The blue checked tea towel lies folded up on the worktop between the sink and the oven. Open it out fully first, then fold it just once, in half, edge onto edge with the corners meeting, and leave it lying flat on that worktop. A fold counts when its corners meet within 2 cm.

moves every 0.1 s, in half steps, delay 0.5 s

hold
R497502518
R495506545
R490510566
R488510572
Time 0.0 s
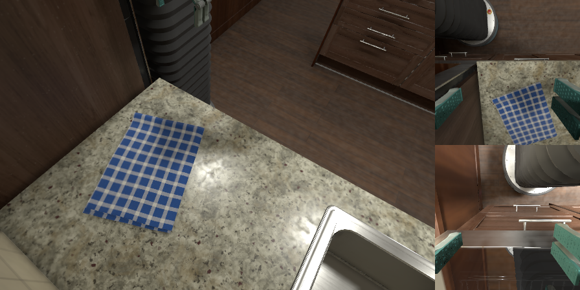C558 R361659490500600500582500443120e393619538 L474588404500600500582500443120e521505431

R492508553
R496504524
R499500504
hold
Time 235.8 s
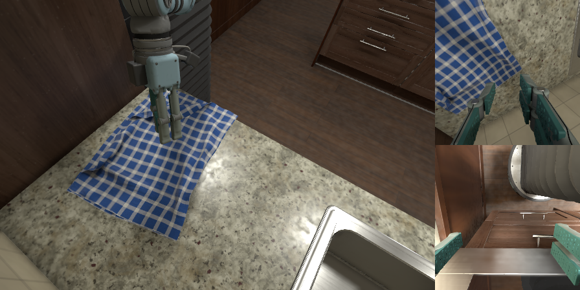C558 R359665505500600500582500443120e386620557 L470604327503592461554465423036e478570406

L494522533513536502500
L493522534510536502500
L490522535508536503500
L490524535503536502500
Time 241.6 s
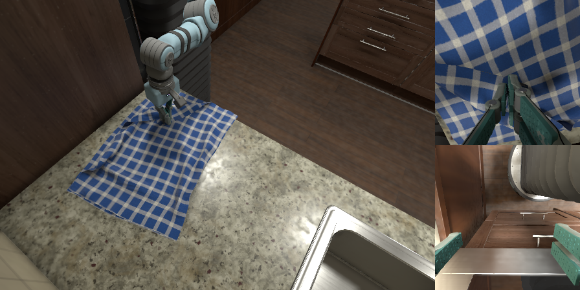C558 R359665505500600500582500443120e386620557 L460651371495600502431498427001e486602425

L500484500
L500486500
L500490500
hold
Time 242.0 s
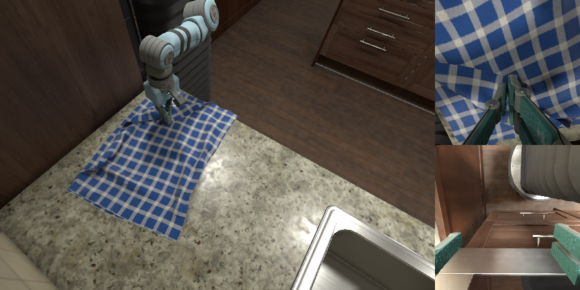C558 R359665505500600500582500443120e386620557 L460649371495600502432498427001e486602425

hold
hold
L496494512498486506500
L496488524496472512500
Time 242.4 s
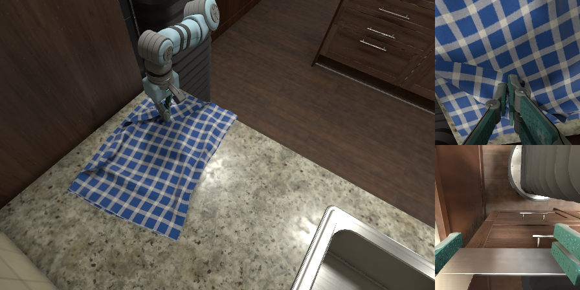C558 R359665505500600500582500443120e386620557 L460646371495600502432498427001e487601424

L495486531500466514500
L495486531504466515500
L495488528508466513500
L492488529511464512500
L492488529513464509500
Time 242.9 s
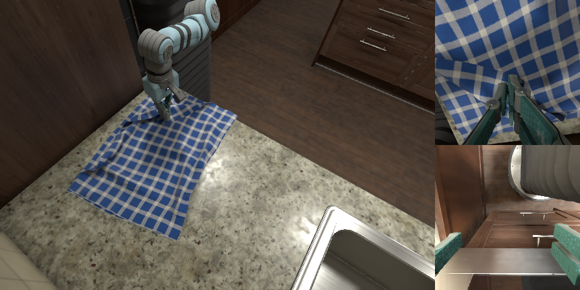C558 R359665505500600500582500443120e386620557 L459645373493600500437495423001e491602426

L491490530514464508500
L491492530513464506500
L493494531514464505500
L493496531514464505500
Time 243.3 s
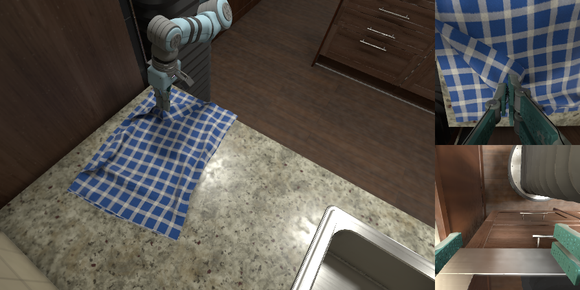C558 R359665505500600500582500443120e386620557 L458642379483599499459492409001e498603429

L492498533514464505500
L491500530514464505500
L493502531515464503500
L493504531517466504500
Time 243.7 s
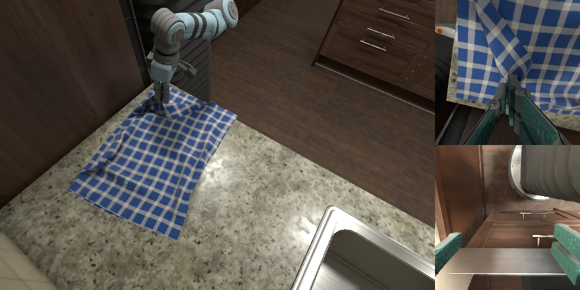C558 R359665505500600500582500443120e386620557 L457640385478598502484498401001e502604431

L492504533515466506500
L492504533517466504500
L492504533515466503500
L491506530514466500500
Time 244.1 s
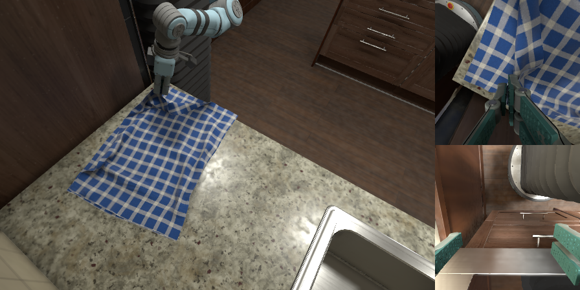C558 R359665505500600500582500443120e386620557 L455640392474597504510507401001e505604434

L491508530513466499500
L492510529514466498500
L493516527514464498500
L497520522512464496500
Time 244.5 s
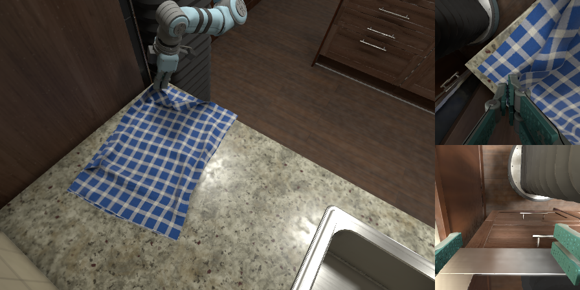C558 R359665505500600500582500443120e386620557 L453641399470595508535518408001e509605437

L498524520512466496500
L496526519512464496500
L497526518511466498500
L499516512506480499500
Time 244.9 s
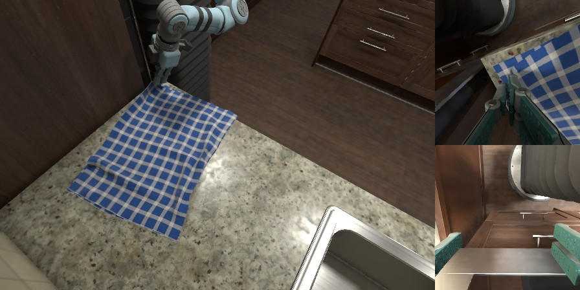C558 R359665505500600500582500443120e386620557 L451643405469595509557526422001e509608442

hold
hold
hold
hold
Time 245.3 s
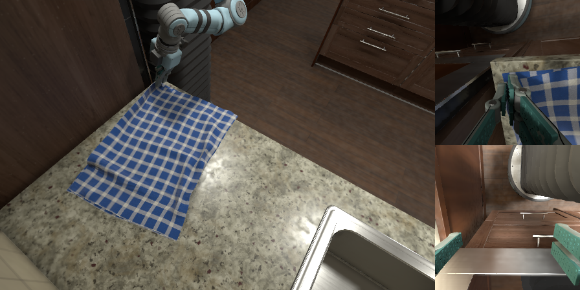C558 R359665505500600500582500443120e386620557 L450648409469595509576530442001e509610446

hold
L499500502500500500520
L499500504
hold
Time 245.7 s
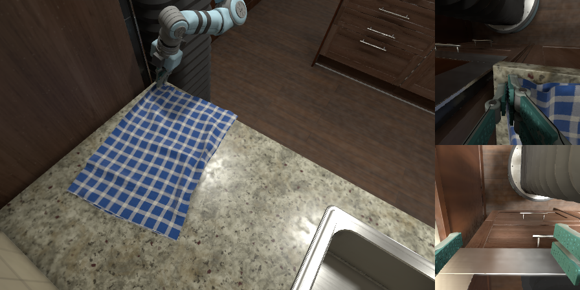C558 R359665505500600500582500443120e386620557 L451650410469595509579531447001e509611447

L500498503
L500498503
L501498506
L501492506
L504480505
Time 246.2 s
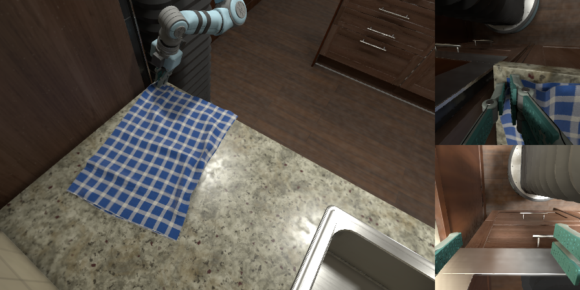C558 R359665505500600500582500443120e386620557 L450650411469595509579531447021e509611447

L507464505
L510454502500500500504
L518444503
L524438504
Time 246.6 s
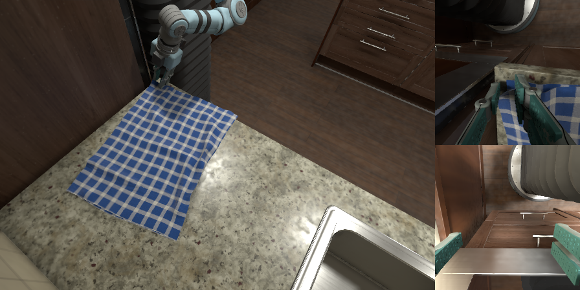C558 R359665505500600500582500443120e386620557 L451649412469595509579531447022e510611448

L518460505
hold
hold
hold
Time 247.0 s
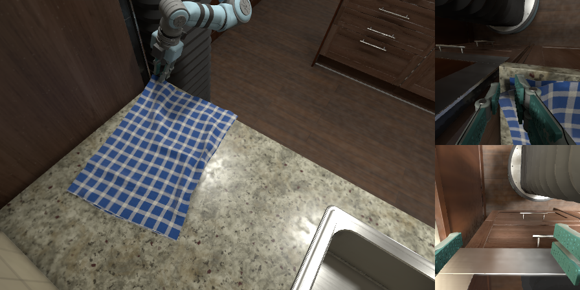C558 R359665505500600500582500443120e386620557 L452641412469595508579531447024e516605443

hold
hold
hold
L527496468495498489512
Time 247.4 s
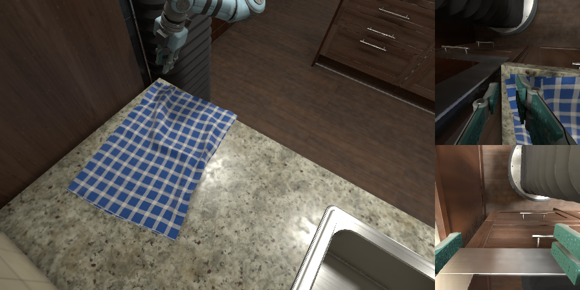C558 R359665505500600500582500443120e386620557 L456634413469595508579531447026e521599440

L555494436489496480500
R500500500 L568494420486494475500
L571496420484494474500
L569496422484496477500
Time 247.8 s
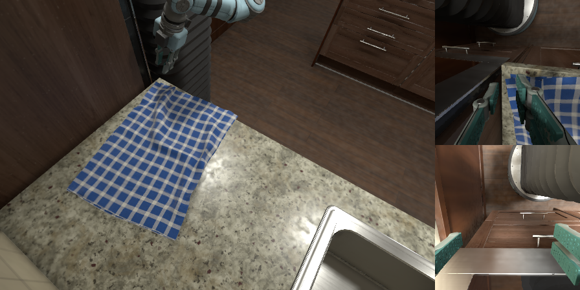C558 R359665505500600500582500443120e386620557 L455634413469595509579531447026e521599440

L571500420487496481500
L571504420493496483500
L571506420498496486500
L569510419504496488500
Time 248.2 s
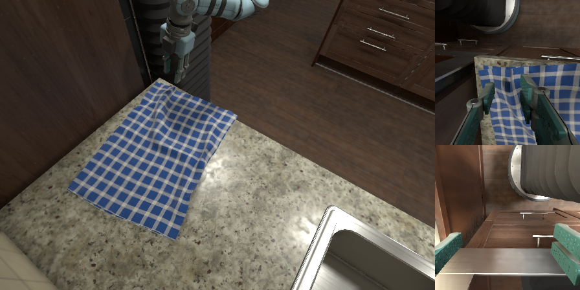C558 R359665505500600500582500443120e386620557 L468633398483599500584514448038e522593435

L570514417507496490500
L559524429506496492500
L550536442
L530550467496498495500
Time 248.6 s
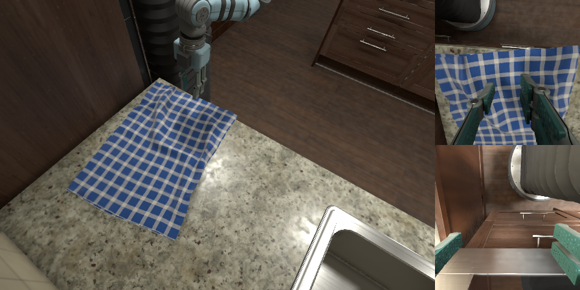C558 R359665505500600500582500443120e386620557 L483634382495600496586503450038e522590431

L511556488
L501538498
hold
hold
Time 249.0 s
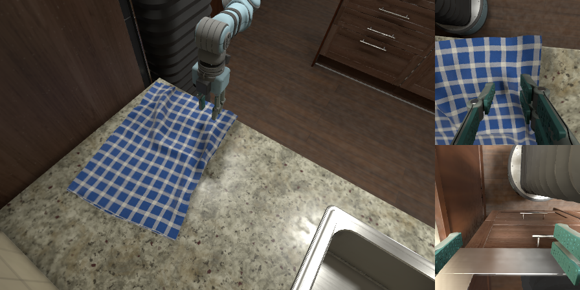C558 R359665505500600500582500443120e386620557 L496641365498600502588503452038e512589423

hold
L501508498
L501518498500500497497
L500522500
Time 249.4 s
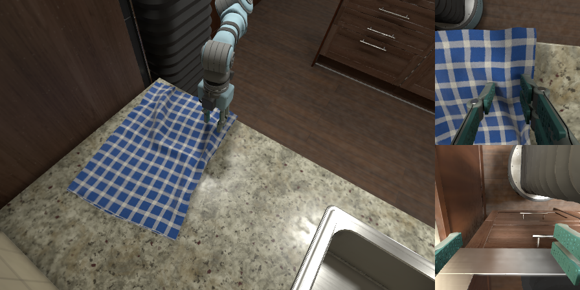C558 R359665505500600500582500443120e386620557 L497647365500600501588501452038e509592424

L500520500498500499500
L500516500
L500510500498500499500
hold
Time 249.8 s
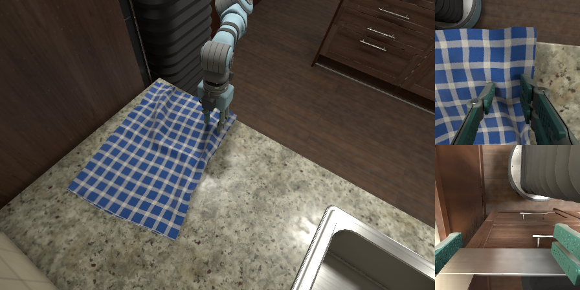C558 R359665505500600500582500443120e386620557 L497649365501600500588500452037e509592424

L500506500
hold
hold
hold
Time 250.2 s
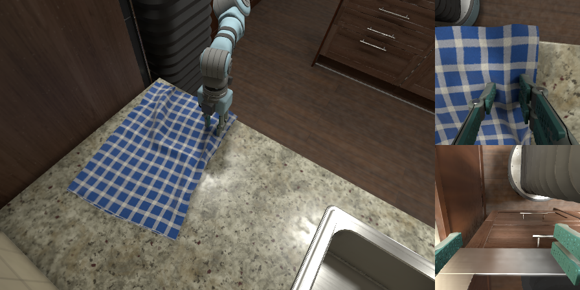C558 R359665505500600500582500443120e386620557 L497652365501600499588498452035e508593424

L500506500500500500492
hold
L503506500502500501490
L504506498
L505506496500500500490
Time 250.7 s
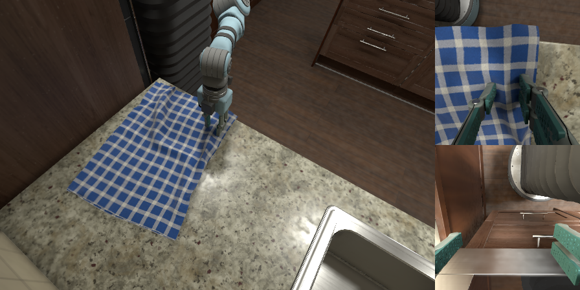C558 R359665505500600500582500443120e386620557 L497652365501600499588499452035e508593424

hold
L504504498500500500492
L504506498500500500493
hold
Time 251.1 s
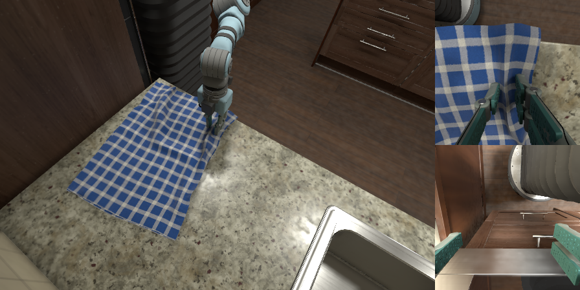C558 R359665505500600500582500443120e386620557 L497652365500600500588500452022e508593424

L503504500501500498495
hold
L501504498500500500500
hold
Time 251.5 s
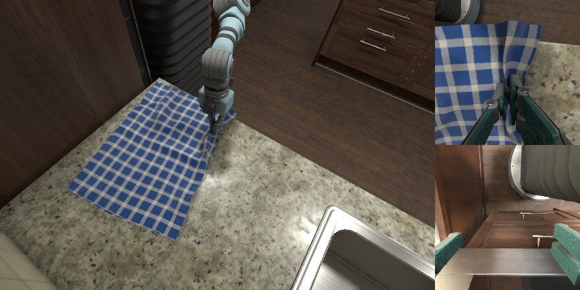C558 R359665505500600500582500443120e386620557 L498652364500600500588500452003e508593424

hold
L501500498
hold
hold
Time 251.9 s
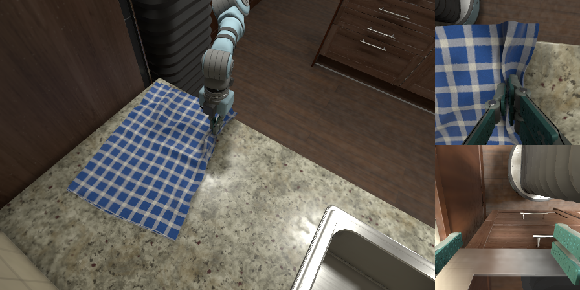C558 R359665505500600500582500443120e386620557 L498652364501600500588499452002e507593423

L502500501
hold
hold
L500500500
hold
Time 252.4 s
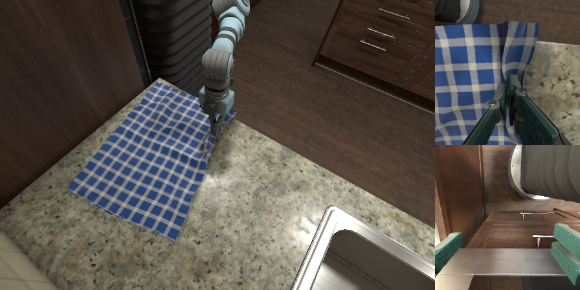C558 R359665505500600500582500443120e386620557 L498652364501600500588499452002e507593423

hold
L500498500
L500496500
L500496500
L500494500
L500492500
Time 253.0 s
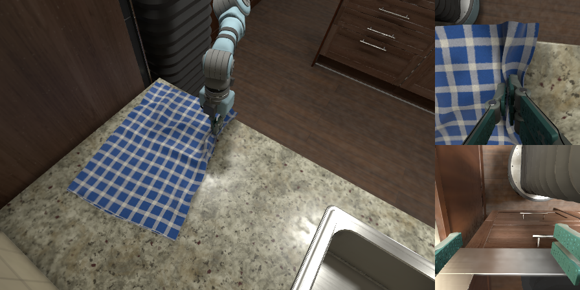C558 R359665505500600500582500443120e386620557 L498652364501600500588499452002e508593424

L500492500
L500492500
L500490500
hold
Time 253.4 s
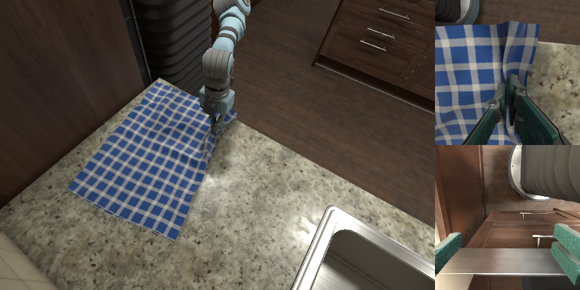C558 R359665505500600500582500443120e386620557 L498651364501600500588499452002e508593424

hold
hold
hold
hold
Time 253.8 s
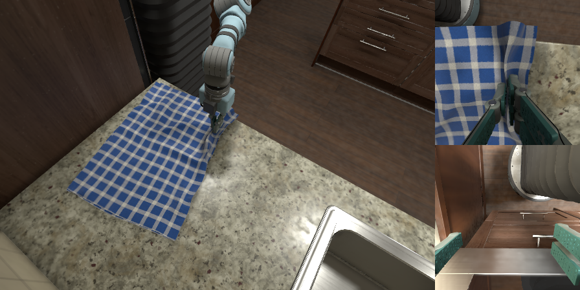C558 R359665505500600500582500443120e386620557 L498649364501600500588499452002e508592423

hold
L504500498
L508500496
L511500495
L511502495
L509502494
L508500496
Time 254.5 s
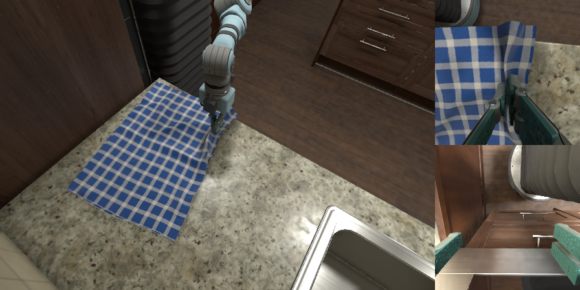C558 R359665505500600500582500443120e386620557 L499649364500600500588500452002e508592423

L504500498498500499500
L503500500
hold
hold
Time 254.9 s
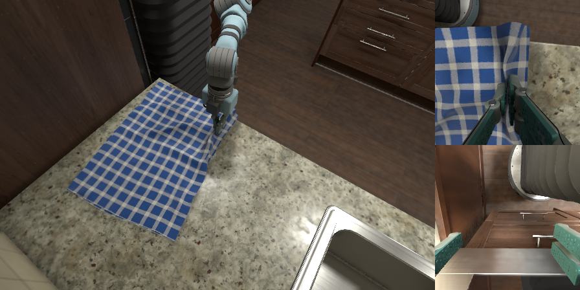C558 R359665505500600500582500443120e386620557 L501650363500600500588500452002e508591422

hold
hold
hold
L505500496500500500540
L509502494500500500540
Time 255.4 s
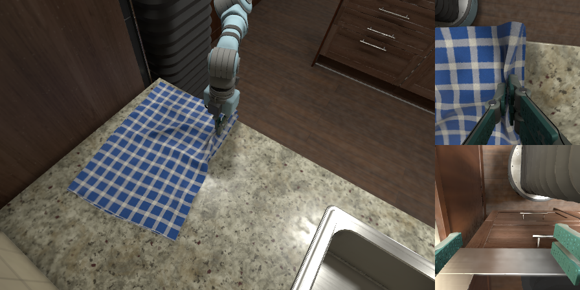C558 R359665505500600500582500443120e386620557 L501650362501600499588499452002e508591422

L515504493500500500540
L516502491
L517502490
L517502490
L521500488
L525498486
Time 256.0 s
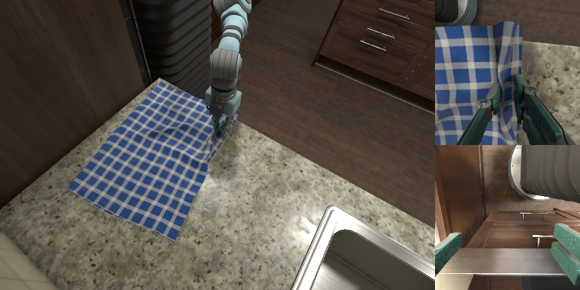C558 R359665505500600500582500443120e386620557 L504650361501600500588499452045e508590421

L525498486
L526496484
L526490484
L524482483
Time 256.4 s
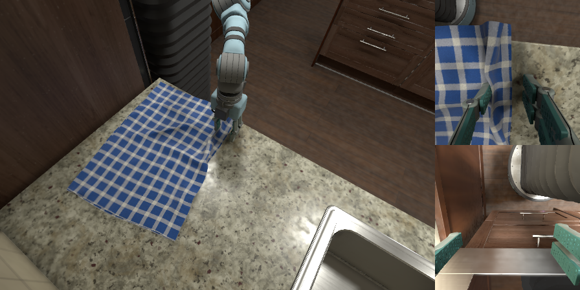C558 R359665505500600500582500443120e386620557 L507651359500600500588500452046e506587419

L518468478
L507464480e472438466
L500478490e482462480
L500492497e491488491
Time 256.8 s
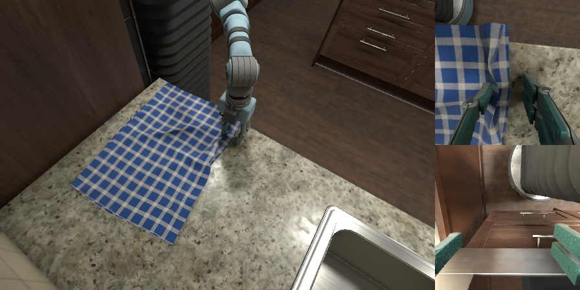C558 R359665505500600500582500443120e386620557 L513650356500600500588500452046e504582415

Le497502498
hold
hold
L500498493490498500492
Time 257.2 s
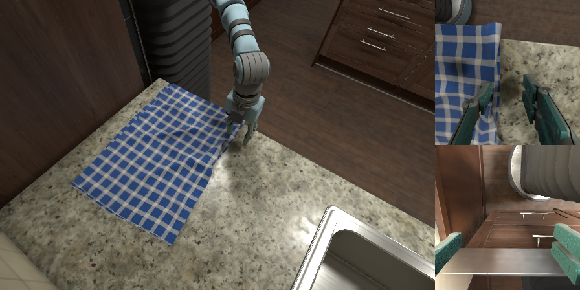C558 R359665505500600500582500443120e387620557 L515644353500600500588500452046e500571409

L486498502486504502500
L473500518485510504484
L471500521481510506500
L466500520476510510500
